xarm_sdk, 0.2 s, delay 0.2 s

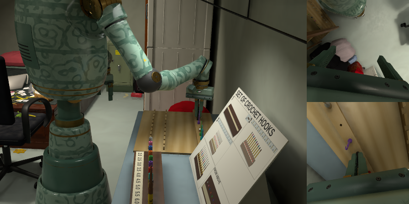R 432 -353 58, 0 1 -100, -55 83 1, 5. L 300 211 20, 0 0 -100, 0 100 0, 110. Base. Camera -597 -1326 566, 59 74 -31, 78 -62 2
right.set_servo_cartesian([432.2, -353.2, 58.3, 179.7, 0.1, -146.5])
right.set_gripper_position(35)
left.set_servo_cartesian([300.1, 210.7, 19.5, 180.0, -0.1, -180.0])
left.set_gripper_position(850)
base.move(0.0, 0.0, 0.0)

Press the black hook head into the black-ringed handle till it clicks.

right.set_servo_cartesian([414.6, -365.2, 112.4, 179.7, 0.1, -146.5])
right.set_gripper_position(2)
left.set_servo_cartesian([300.0, 210.8, 19.6, 180.0, -0.1, -180.0])
base.move(0.0, 0.1, 0.0)
